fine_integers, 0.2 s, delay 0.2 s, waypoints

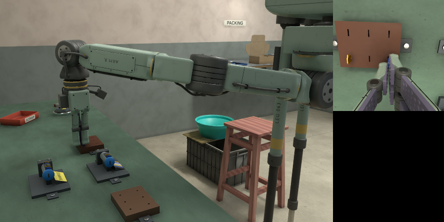R 729 -464 862, 0 0 -100, 29 96 0, 1. Camera 1151 274 1158, -71 -66 -25, -68 73 0
72945,-46413,86195,-4624,-31056,19,56

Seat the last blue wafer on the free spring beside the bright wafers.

73503,-46715,86795,-4420,-30406,-162,0
